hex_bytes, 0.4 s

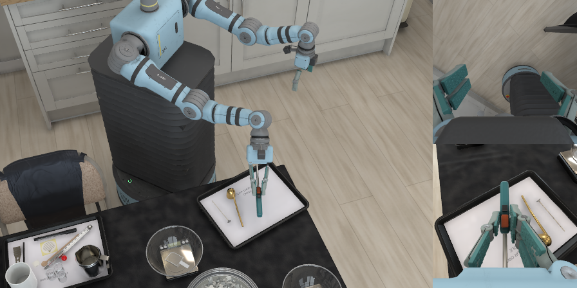R 137 1407 1003, -1 72 -69, -100 0 2, 17. L 329 1400 1526, 0 100 0, -46 0 -89, 120. Camera 1490, 0 76 65, 100 0 0

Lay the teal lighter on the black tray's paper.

7EA7FF81B800800800E878047FF817800800800000
